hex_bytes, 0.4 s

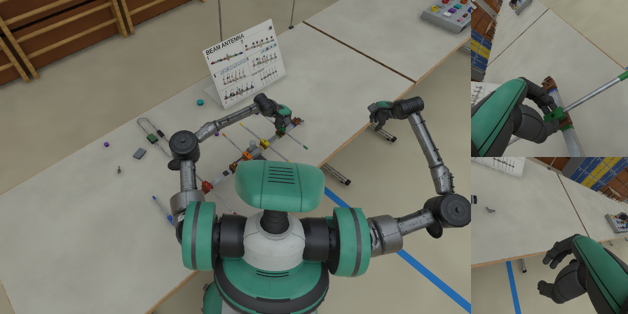R 519 918 816, -1 100 0, 4 0 100, 28, tips 15 25 124, 24 68 125, 6 69 125, -10 40 66, -21 39 59. L 177 1018 895, 1 100 0, -73 1 -69, 13, tips 15 -33 124, 23 -60 125, 6 -61 125, -10 -42 56, -22 -42 51. Base. Camera 1157, -1 81 59, 100 2 0

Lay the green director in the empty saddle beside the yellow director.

800800800800800800B398008008008008008008008008008008008008008008008017FA808800800800FFF800800800800800800800800800800800800800800800800800800
